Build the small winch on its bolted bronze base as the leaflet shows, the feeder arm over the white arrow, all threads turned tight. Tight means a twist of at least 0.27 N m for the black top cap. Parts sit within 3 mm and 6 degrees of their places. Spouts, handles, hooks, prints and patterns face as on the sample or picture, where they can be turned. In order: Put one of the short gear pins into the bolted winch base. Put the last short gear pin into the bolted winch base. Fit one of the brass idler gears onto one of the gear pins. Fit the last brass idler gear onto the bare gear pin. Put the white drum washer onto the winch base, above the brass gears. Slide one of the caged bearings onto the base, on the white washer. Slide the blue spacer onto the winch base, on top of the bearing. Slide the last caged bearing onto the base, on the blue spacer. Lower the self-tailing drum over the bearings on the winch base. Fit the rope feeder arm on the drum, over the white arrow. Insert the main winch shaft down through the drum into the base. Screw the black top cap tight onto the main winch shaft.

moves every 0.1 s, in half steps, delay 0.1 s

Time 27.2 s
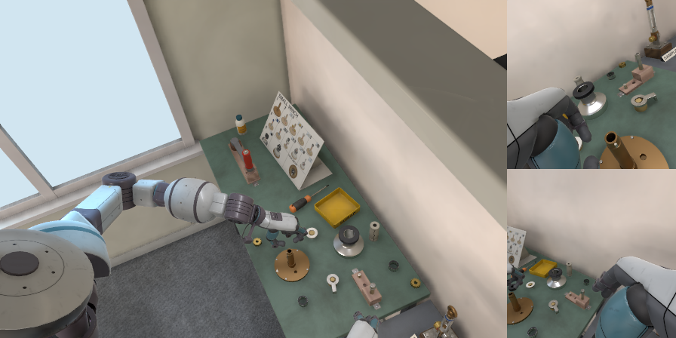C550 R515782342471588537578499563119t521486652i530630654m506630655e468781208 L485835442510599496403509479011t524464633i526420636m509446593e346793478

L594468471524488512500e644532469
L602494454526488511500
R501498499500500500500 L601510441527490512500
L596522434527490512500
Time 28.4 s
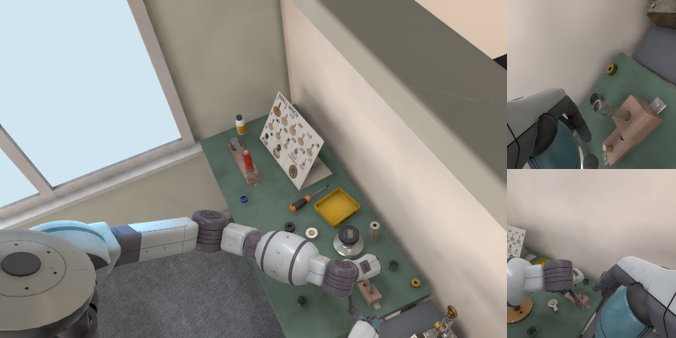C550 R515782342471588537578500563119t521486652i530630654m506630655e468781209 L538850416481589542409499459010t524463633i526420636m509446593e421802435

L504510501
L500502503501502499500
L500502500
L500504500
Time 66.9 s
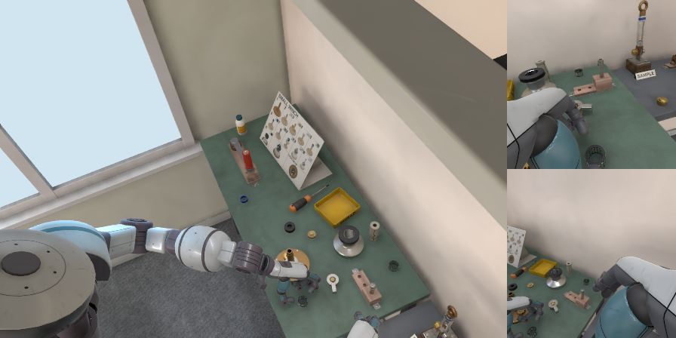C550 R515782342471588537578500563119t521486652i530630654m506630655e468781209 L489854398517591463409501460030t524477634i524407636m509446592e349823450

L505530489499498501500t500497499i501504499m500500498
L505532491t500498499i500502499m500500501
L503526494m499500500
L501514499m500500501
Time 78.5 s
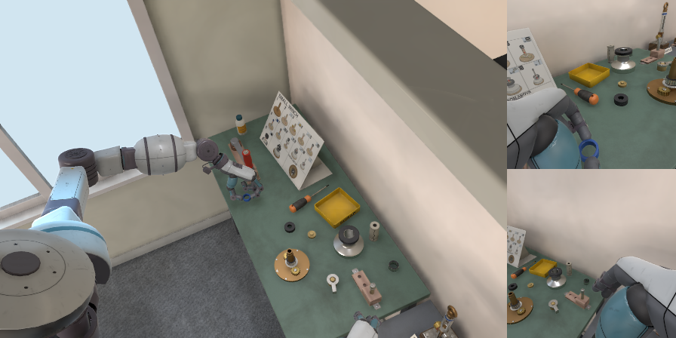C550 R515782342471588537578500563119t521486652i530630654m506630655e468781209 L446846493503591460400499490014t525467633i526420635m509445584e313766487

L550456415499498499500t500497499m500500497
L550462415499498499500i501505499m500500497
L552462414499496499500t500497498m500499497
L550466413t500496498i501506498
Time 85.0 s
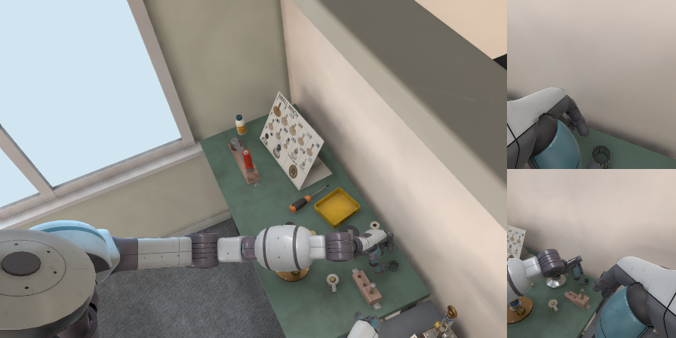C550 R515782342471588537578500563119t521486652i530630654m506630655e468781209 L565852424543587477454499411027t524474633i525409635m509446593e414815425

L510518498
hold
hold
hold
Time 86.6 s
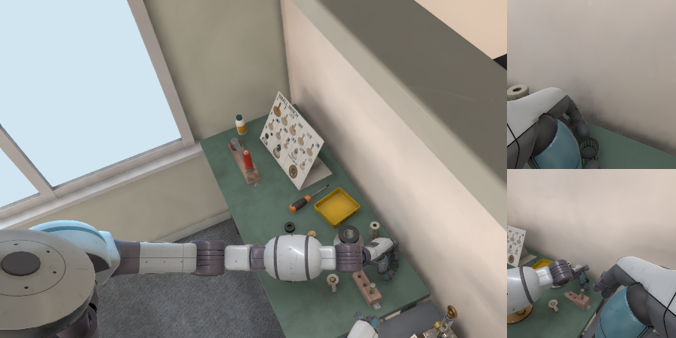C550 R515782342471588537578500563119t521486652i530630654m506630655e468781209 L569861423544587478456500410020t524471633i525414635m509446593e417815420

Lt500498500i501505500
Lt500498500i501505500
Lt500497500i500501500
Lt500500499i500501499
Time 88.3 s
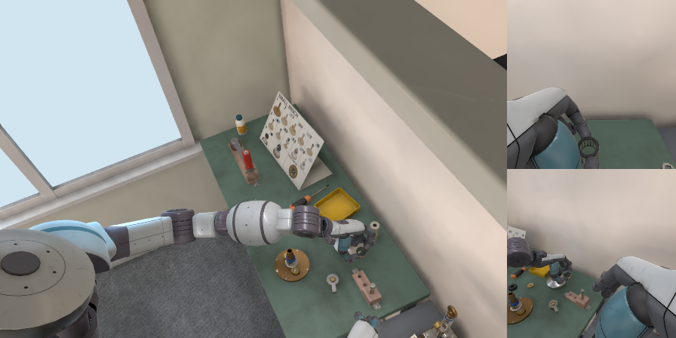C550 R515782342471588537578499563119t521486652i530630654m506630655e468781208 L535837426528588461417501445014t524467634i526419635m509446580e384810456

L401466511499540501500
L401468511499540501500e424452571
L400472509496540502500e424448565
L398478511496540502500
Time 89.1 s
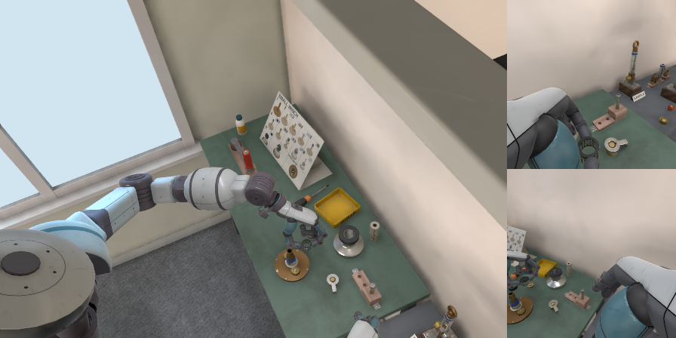C550 R515782342471588537578499563119t521486652i530630654m506630655e468781208 L492827430502588452400501498015t524467634i526419635m509445579e352792479

L453534505496518502500
L477534503
L493516502499502501500
hold
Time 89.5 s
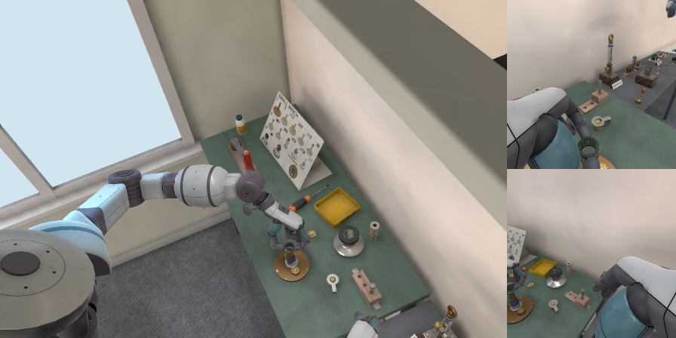C550 R515782342471588537578500563119t521486652i530630654m506630655e468781209 L482833430496587451400501509015t524467634i526419635m509445579e347792479

hold
hold
L500504500500500503500
L497508500
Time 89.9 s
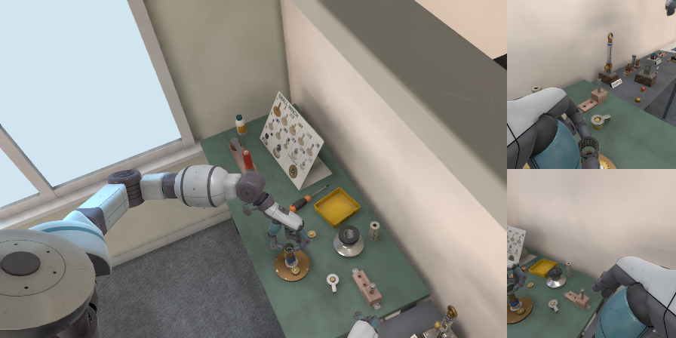C550 R515782342471588537578500563119t521486652i530630654m506630655e468781209 L482833430495587451400500510015t524467634i526418635m509445579e347792479

L499512499
L500518500
L500522500
L500524500
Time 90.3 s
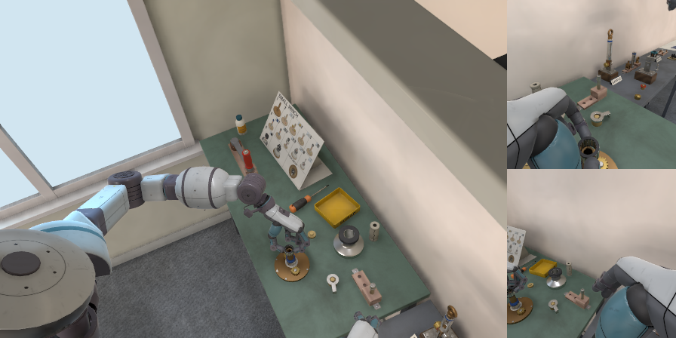C550 R515782342471588537578500563119t521486652i530630654m506630655e468781209 L482836430494587451400499510015t524467634i526418636m509445579e347793478

L500530500
L500538500
L499536501
L499526501
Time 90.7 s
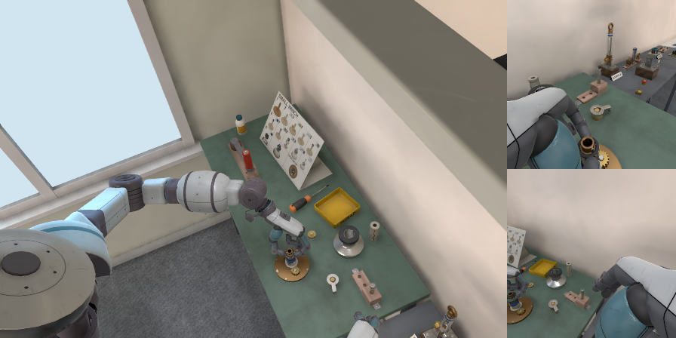C550 R515782342471588537578500563119t521486652i530630654m506630655e468781209 L482844430494587451400499510015t524467634i526418636m509445579e347796477

L500512500
hold
hold
Lt501497498i501505498m500499500
Lt500499500i500502500
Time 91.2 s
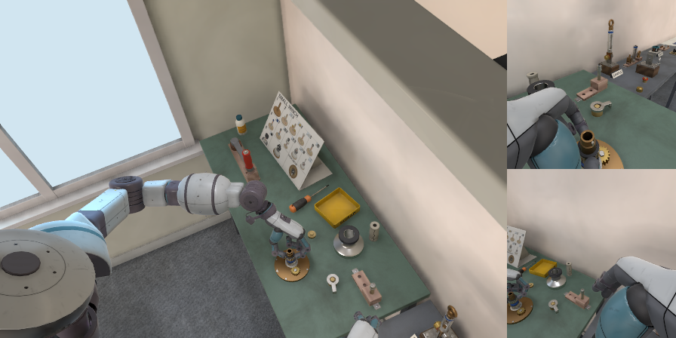C550 R515782342471588537578500563119t521486652i530630654m506630655e468781209 L482845430495587451400499510015t524467633i526418636m509445579e347796476

Lt500501500i500499500m500501500
Lm500501500
Lt500501500
Lt500501500i500499500
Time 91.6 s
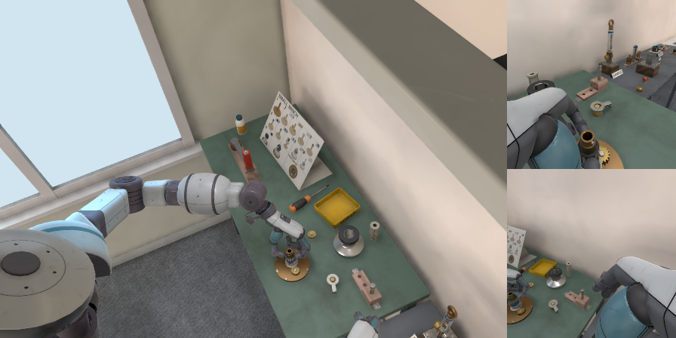C550 R515782342471588537578500563119t521486652i530630654m506630655e468781209 L482845430495587451400499510017t524469634i526417636m509446579e347796476

Lt500504500i500497499
Lt500508501i499492499m500500504
Lt500506499m500500507
Lt500502499i499496500m500499509
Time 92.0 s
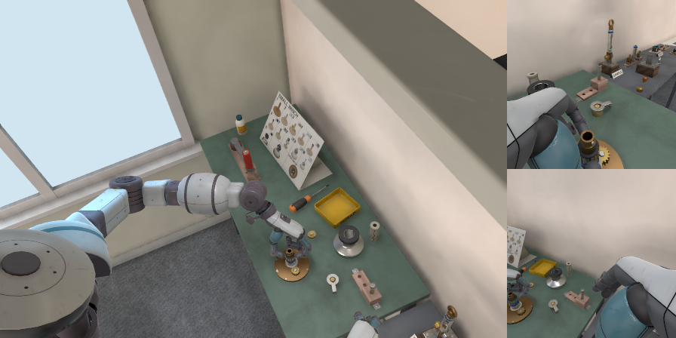C550 R515782342471588537578500563119t521486652i530630654m506630655e468781209 L482845430495587451400499510027t524475634i525410635m509446583e347796476

Lm500500508
Lm500500506
Lm500500504
hold
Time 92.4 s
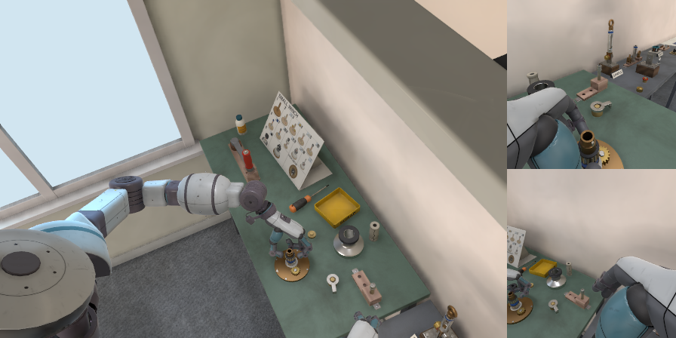C550 R515782342471588537578500563119t521486652i530630654m506630655e468781209 L482845430495587451400499510027t524475633i525409635m509446592e347796476

hold
L500480500t500503503i499496503m500500501
L501460501500498500500t496507510i498493509
L512440514500492500500t496509514i497491513
L523434525500484500500t498509515i498494515
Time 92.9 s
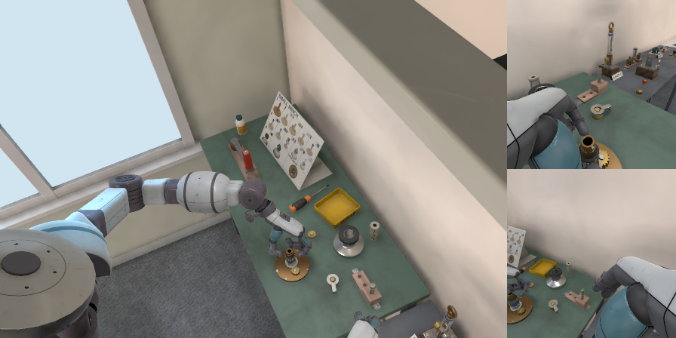C550 R515782342471588537578500563119t521486652i530630654m506630655e468781209 L483840431495587451400499508034t522479640i523403642m509445593e347794478

L545432534500480500500t502509510i499490510
L563442538500478500500t502509506i500492505
L579456539499476499500i500493501
L586470541499476499500t500504501e561500494
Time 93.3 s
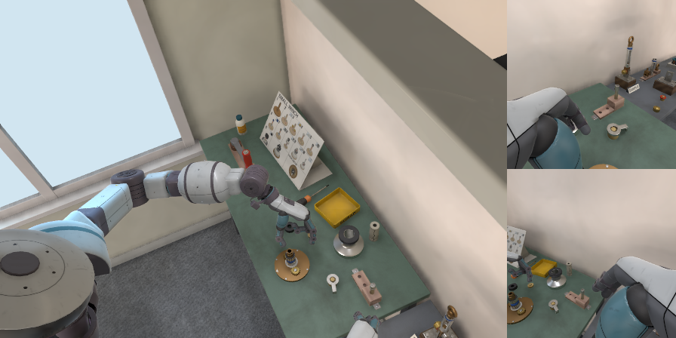C550 R515782342471588537578500563119t521486652i530630654m506630655e468781209 L494826438503587451400499493052t523491653i521392654m509445593e355792479

L589482541500476500500t500503500i500498500
L591490540501476499500t499502499
L591506538501476499500
L591516535501476499500t499501500
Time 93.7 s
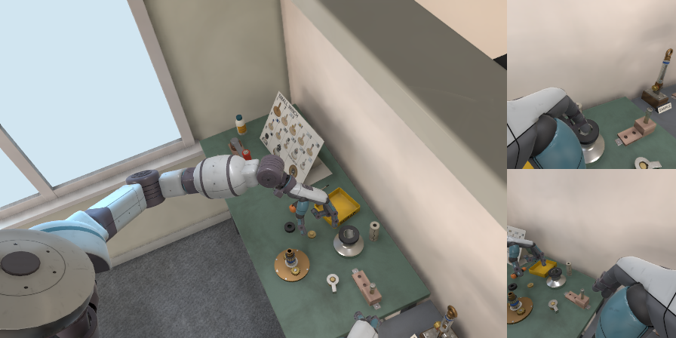C550 R515782342471588537578500563119t521486652i530630654m506630655e468781209 L513823447511586451403499476057t522495653i521389654m509445593e371793475

L583536524501476499500
L570552511503478497500
L544554500503484497500
L522544494
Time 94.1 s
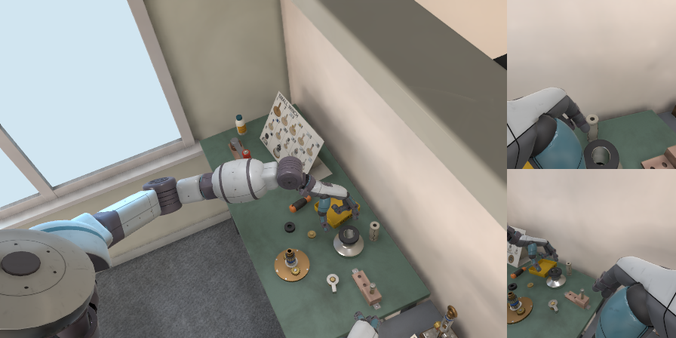C550 R515782342471588537578500563119t521486652i530630654m506630655e468781209 L530830451519586453408499461058t521495653i521389654m509445593e382798469

L507526493501496499500
hold
hold
L500502500
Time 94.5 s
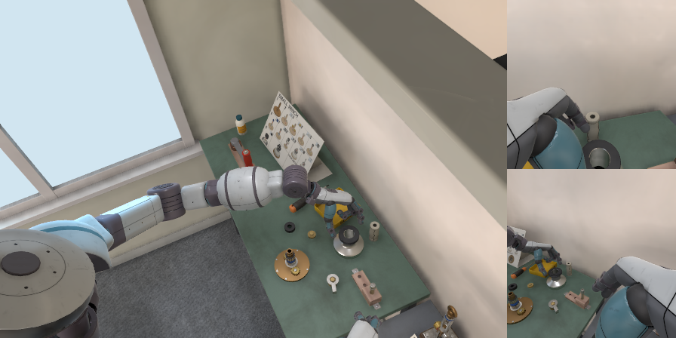C550 R515782342471588537578500563119t521486652i530630654m506630655e468781209 L532835451521586454409500459058t521496653i521389654m509445593e382799467

hold
hold
L505512491
L508526483
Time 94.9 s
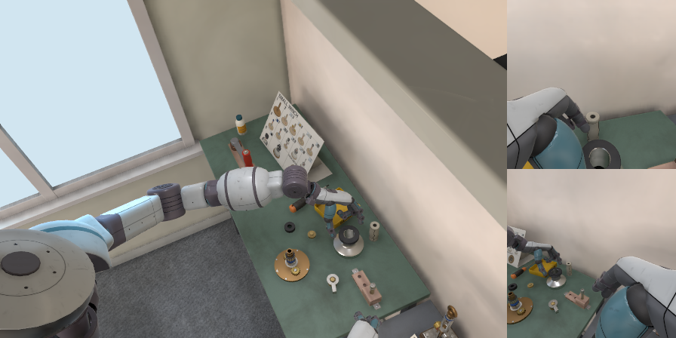C550 R515782342471588537578500563119t521486652i530630654m506630655e468781209 L532835451521586454409500459058t521496653i521389654m509445593e382800467

L508532483
L507526490
L501522496
L499522499
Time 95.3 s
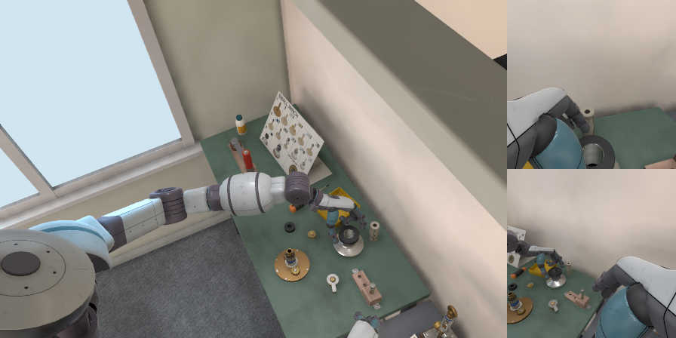C550 R515782342471588537578500563119t521486652i530630654m506630655e468781209 L534841447521586454409500459058t521496653i521389654m509445593e383802464

hold
L501504499
hold
hold
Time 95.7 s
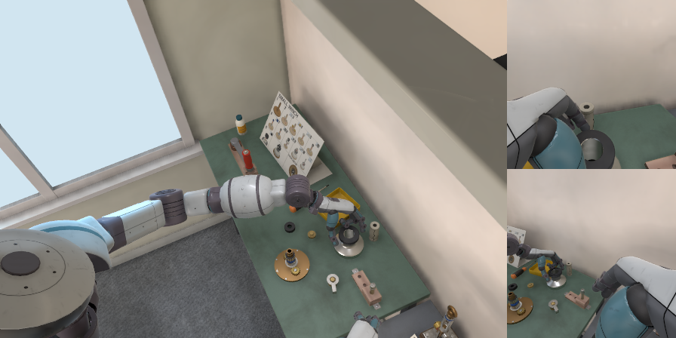C550 R515782342471588537578500563119t521486652i530630654m506630655e468781209 L534843447521586454409500459058t521496653i521389654m509445593e383803464

Lt500498500i500503500
Lt500495500i500506500
Li500506500
Lt500495500i500506497
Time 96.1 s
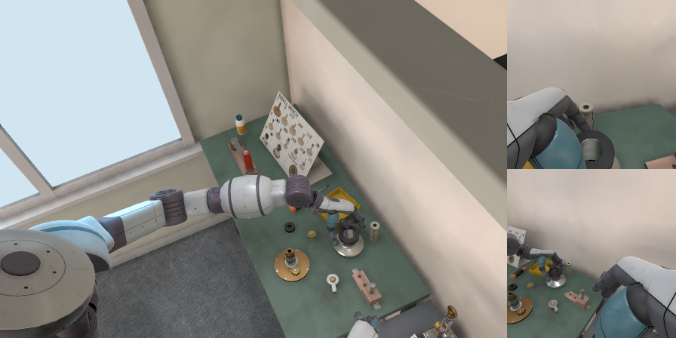C550 R515782342471588537578500563119t521486652i530630654m506630655e468781209 L534843447521586454409500459051t522492653i521394654m509445593e383803464

Lt500496499i500506493
Lt500496498i501505492
Lt500495495i501504492
Lt501496495i500500501
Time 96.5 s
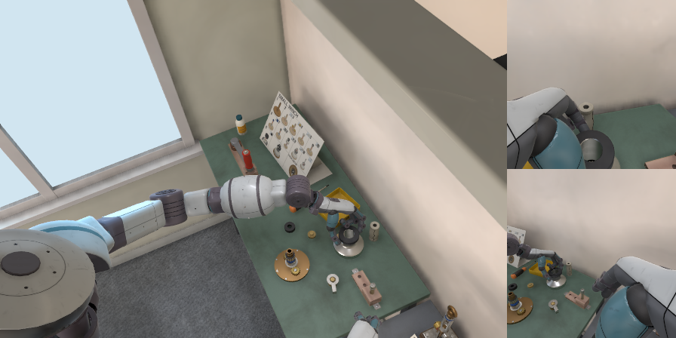C550 R515782342471588537578500563119t521486652i530630654m506630655e468781209 L534844447521586454409500459044t522487651i522400646m509445593e383803464

L499498501t500491502i500508502m500500498
Lt502482502i502516500m500501496
L499496501t503475500i503523496
L490484499500498500500t503474498m500500496
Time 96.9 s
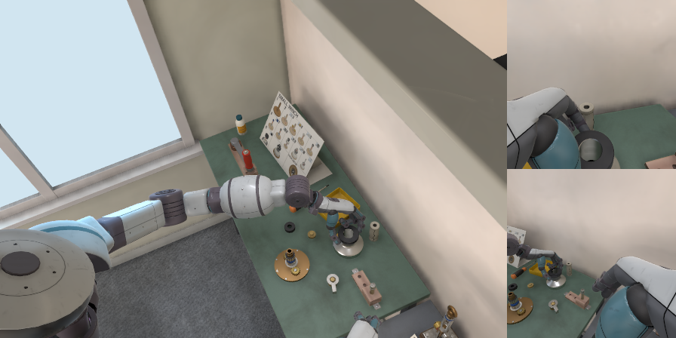C550 R515782342471588537578500563119t521486652i530630654m506630655e468781209 L533843447521587454409500459041t521485652i522401648m509446589e383803464

L477468498500496500500t502475497i503522495m500500496
L450448494499492499500m500500496e450490527
L425432492499488499500t504476496m500500496
L412428485500486500500m500500496
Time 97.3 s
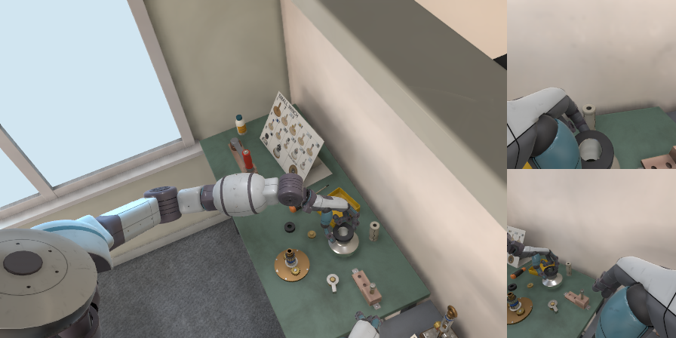C550 R515782342471588537578500563119t521486652i530630654m506630655e468781209 L524835446524586455411501454041t520485653i522401648m509446584e373802468

L415422479500484500500
L423418473499484501500m500500496
L427418469499486501500
L427422463499486501500
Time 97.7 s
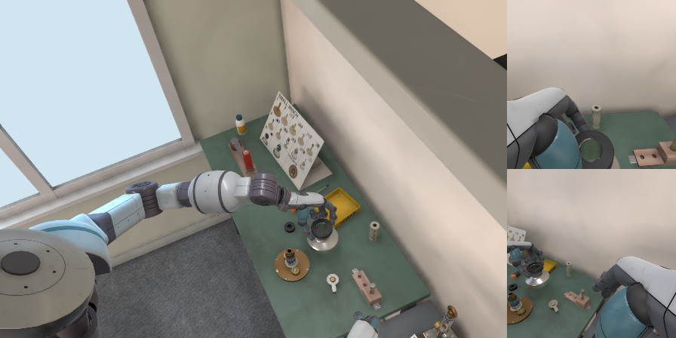C550 R515782342471588537578500563119t521486652i530630654m506630655e468781208 L507818441530586459418501443041t521485653i522401648m509446580e359800473

L419432461499486501500m500498499
L409460462499490501500e438484516
L407492467e425482514
L426516476500500503500e434488509
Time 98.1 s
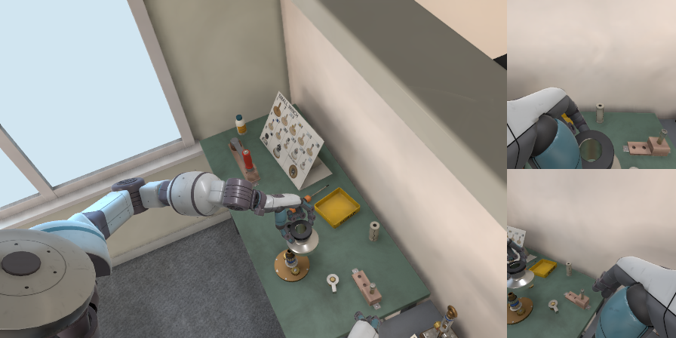C550 R515782342471588537578500563119t521486652i530630654m506630655e468781208 L489810434533586461422501437042t521485653i522401648m509444579e345797476

L452526487e451494502
L477518495e473496502
L493506499e490496502
Le500496503
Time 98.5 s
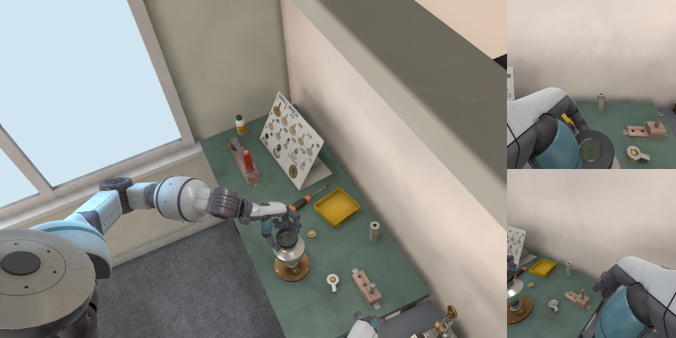C550 R515782342471588537578500563119t521486652i530630654m506630655e468781209 L482814432532586461422500437042t521485653i522401648m509444579e338796476

hold
hold
L500498500
L499504499
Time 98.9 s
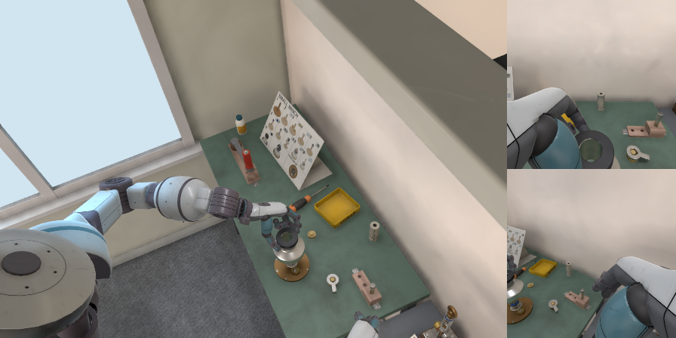C550 R515782342471588537578500563119t521486652i530630654m506630655e468781209 L482814432532586461422500437042t521485653i522401648m509444579e338796476

L499512499
L499516499
L499526499
L499534501
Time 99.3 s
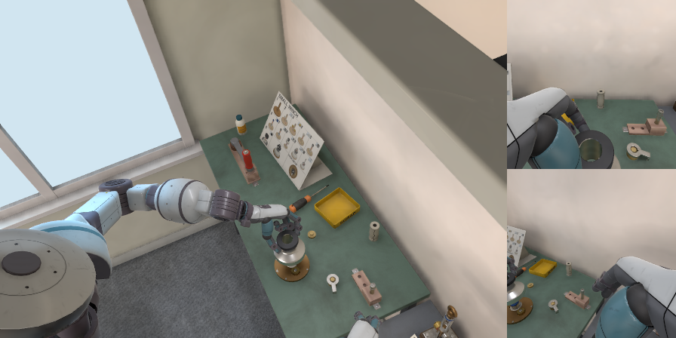C550 R515782342471588537578500563119t521486652i530630654m506630655e468781209 L482819431531586461422500437042t521485653i522401648m509444579e337798474

L499540501
L499544501
L499544499t505475497
L499542499
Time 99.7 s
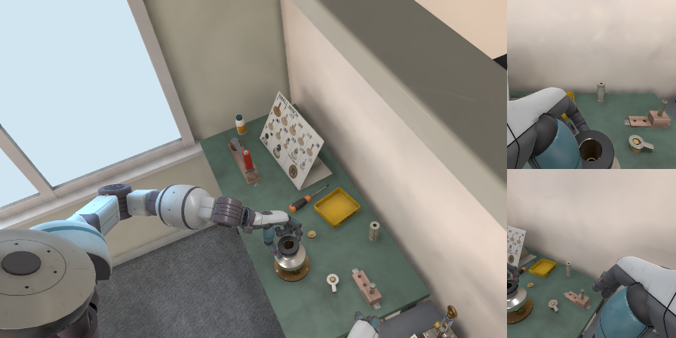C550 R515782342471588537578500563119t521486652i530630654m506630655e468781209 L482829431531586461422500437042t521485653i522401648m509444579e335801472

L500542500e490510490
L499542501e491510492
L499532501e493508493
L497524500e496508493
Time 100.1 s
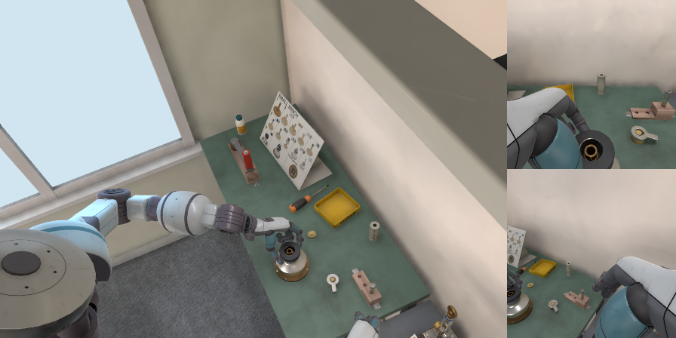C550 R515782342471588537578500563119t521486652i530630654m506630655e468781209 L482839431531586460422499437042t522485653i522401648m509444579e333804469

L500506500e497502497
hold
hold
hold
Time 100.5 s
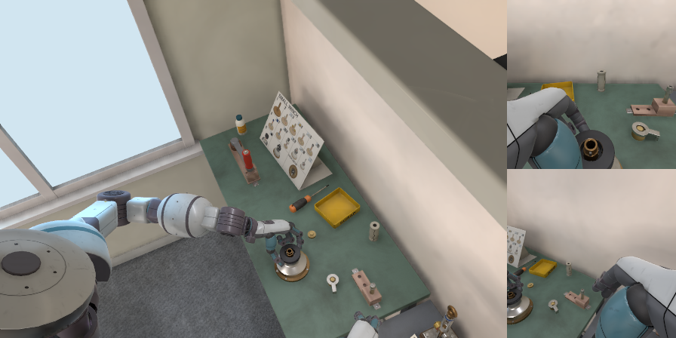C550 R515782342471588537578500563119t521486652i530630654m506630655e468781209 L482840431532586461422500437042t523485653i522401648m509444579e333804469

L499500499t501488499i501511498
Lt499500500i500501500
Lt500500501i500500501
Lt501500501i500500503
Lt501500501i500500504
Lt502501500i500500503
Lt502504500i500496504m500500501
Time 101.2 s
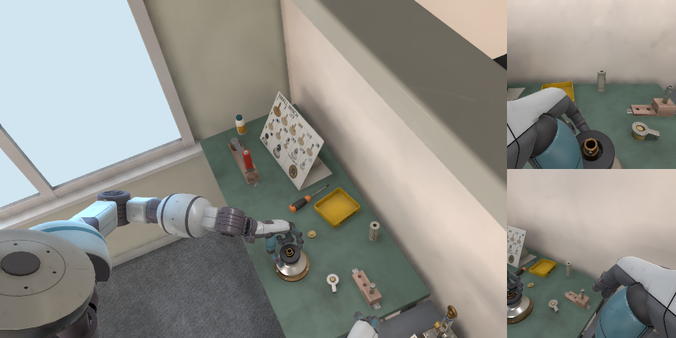C550 R515782342471588537578500563119t521486652i530630654m506630655e468781209 L482840431532586461422500437046t523487654i521399652m509444579e333804469

Lt499509500i500489504m500501506
Lt498507500i500491502m500500507
Lm500500507
Li500500499m500500507
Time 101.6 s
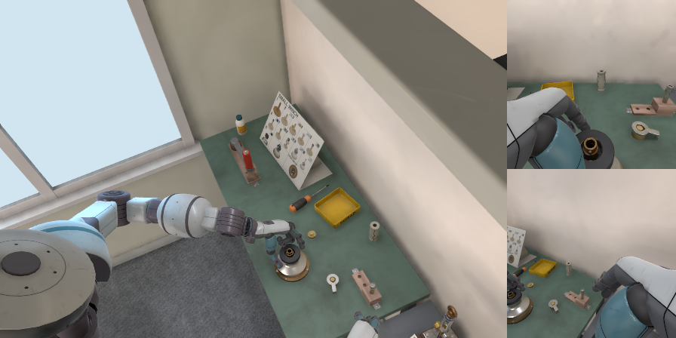C550 R515782342471588537578500563119t521486652i530630654m506630655e468781209 L482840431532586461422500437057t522495654i521389656m509444585e333804469

Lm500501506
Lm500501505
hold
L501490501
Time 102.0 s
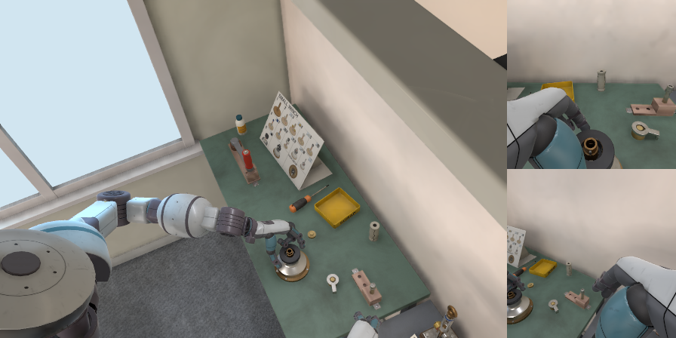C550 R515782342471588537578500563119t521486652i530630654m506630655e468781209 L482840431532586461422500437057t522495654i521389655m509445592e333804469

L501474501
L500464500
L500464500
L500474500
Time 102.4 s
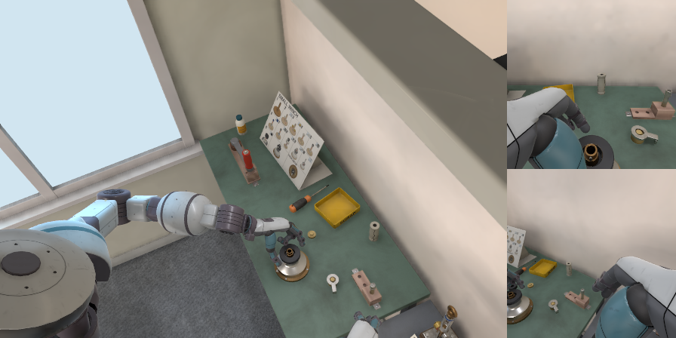C550 R515782342471588537578500563119t521486652i530630654m506630655e468781209 L482835431532586461422500437057t522495654i521389655m509446593e334803470

hold
hold
hold
L503484500501500501500t500498500i500503500
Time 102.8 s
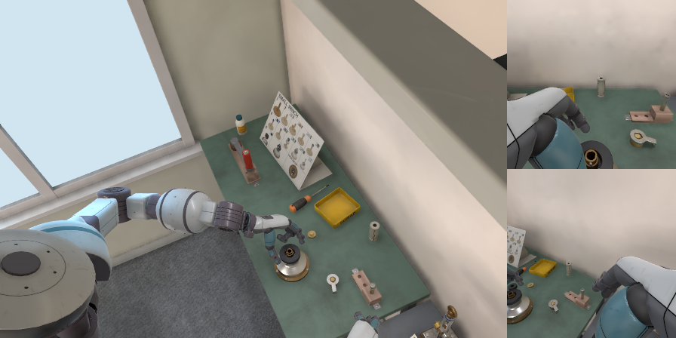C550 R515782342471588537578500563119t521486652i530630654m506630655e468781209 L482832431532586461422500437057t522495654i521389655m509446593e334802471

L507472498503500503500t500495500i500506500
L524478490506498503500t500493499i500509495
L542498479506498506500t500491493i501510489e562520487
L559516470509498508500t501490487i502510484
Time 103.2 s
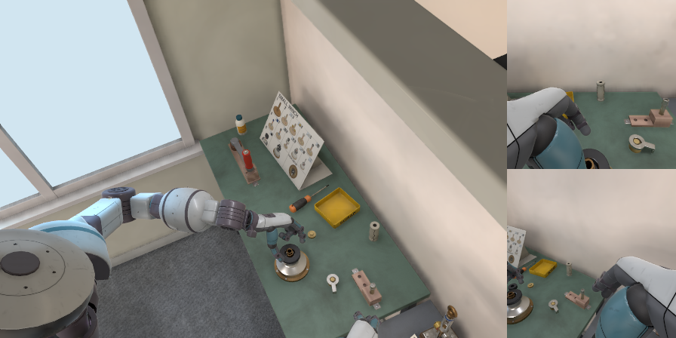C550 R515782342471588537578500563119t521486652i530630654m506630655e468781209 L487829429530588464423500436044t522488652i522400650m509446593e342804470

L569526463511498508500t502490484i502504491
L573536459511498508500t501495489i501503492
L571540460511498508500t501495492i500501499
L567544462511498508500t501498496i501502496
